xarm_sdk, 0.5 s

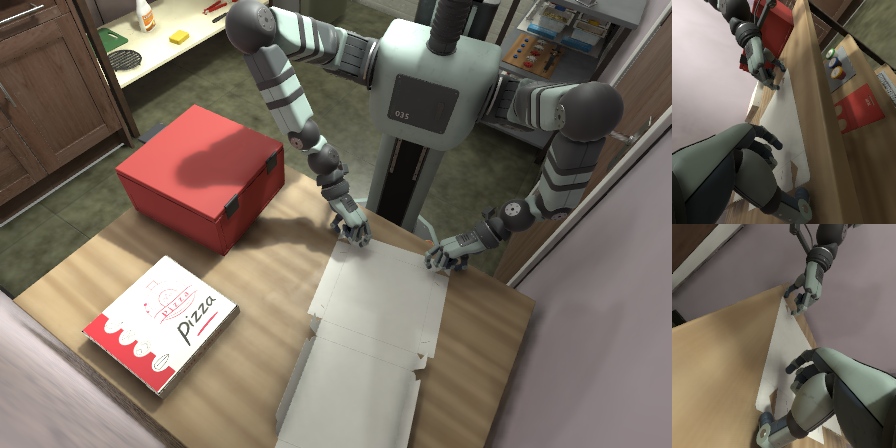R 405 -56 9, 28 5 -96, 31 94 14, 38, tips 12 4 96, 12 74 97, 5 36 62, -8 34 56. L 396 171 10, 32 -2 -95, -41 90 -16, 38, tips 13 -5 96, 13 -74 97, 5 -37 62, -8 -34 55. Base. Camera 939 41 800, -57 -14 -81, -35 93 8
right.set_servo_cartesian([404.8, -55.5, 8.9, 171.6, 14.4, 159.6])
right.set_gripper_position(403)
right.move_thumb(11.9, 4.4, 95.7)
right.move_index(12.4, 74.0, 96.7)
right.move_middle(4.9, 36.4, 62.4)
right.move_ring(-8.3, 33.7, 55.7)
left.set_servo_cartesian([396.4, 171.2, 9.8, -170.5, 16.1, -153.1])
left.set_gripper_position(401)
left.move_thumb(12.6, -4.6, 95.6)
left.move_index(13.0, -73.7, 96.5)
left.move_middle(5.5, -36.7, 62.0)
left.move_ring(-8.5, -33.9, 55.4)
base.move(0.0, 0.0, 0.0)

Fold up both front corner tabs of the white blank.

right.set_servo_cartesian([406.5, -44.9, 7.7, 171.6, 13.9, 160.1])
right.set_gripper_position(401)
right.move_thumb(13.5, 4.6, 96.1)
right.move_index(12.7, 74.6, 96.4)
right.move_middle(4.9, 36.4, 62.5)
right.move_ring(-8.3, 33.7, 55.8)
left.set_servo_cartesian([398.6, 156.2, 6.4, -170.5, 16.0, -152.6])
left.set_gripper_position(409)
left.move_thumb(12.6, -4.5, 95.7)
left.move_index(13.0, -73.8, 96.6)
left.move_middle(5.5, -36.7, 62.1)
left.move_ring(-8.5, -33.9, 55.5)
base.move(-0.1, 0.1, 0.0)
